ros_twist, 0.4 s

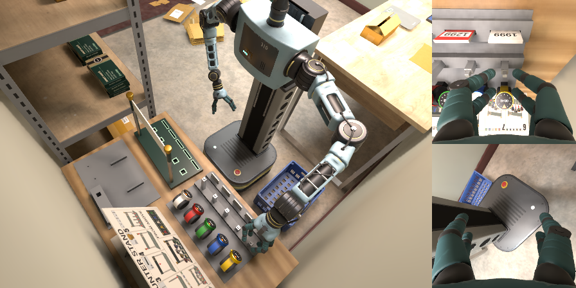R 63 -167 563, 6 61 -79, 63 -64 -45, 112, tips 19 -66 131, 19 66 131, -19 66 131, -19 -66 131. L 565 531 924, 42 1 -91, -2 100 0, 26, tips 19 21 131, 19 -22 131, -19 -22 131, -19 22 131. Base. Camera 860 562 1880, -39 -36 -85, -78 62 9

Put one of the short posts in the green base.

right_twist: {linear: {x: 0.000, y: 0.000, z: 0.000}, angular: {x: 0.00, y: 0.00, z: 0.00}}
right_gripper: {position: 0.112}
right_thumb: {thumb_x: 0.000, thumb_y: 0.000, thumb_z: 0.000}
right_index: {index_x: 0.000, index_y: 0.000, index_z: 0.000}
right_middle: {middle_x: 0.000, middle_y: 0.000, middle_z: 0.000}
right_ring: {ring_x: 0.000, ring_y: 0.000, ring_z: 0.000}
left_twist: {linear: {x: 0.015, y: 0.001, z: -0.031}, angular: {x: 0.00, y: 0.00, z: 0.00}}
left_gripper: {position: 0.017}
left_thumb: {thumb_x: 0.000, thumb_y: -0.013, thumb_z: -0.005}
left_index: {index_x: 0.000, index_y: 0.017, index_z: -0.005}
left_middle: {middle_x: 0.000, middle_y: 0.018, middle_z: -0.006}
left_ring: {ring_x: 0.000, ring_y: -0.016, ring_z: -0.005}
cmd_vel: {linear: {x: 0.000, y: 0.000}, angular: {z: 0.000}}
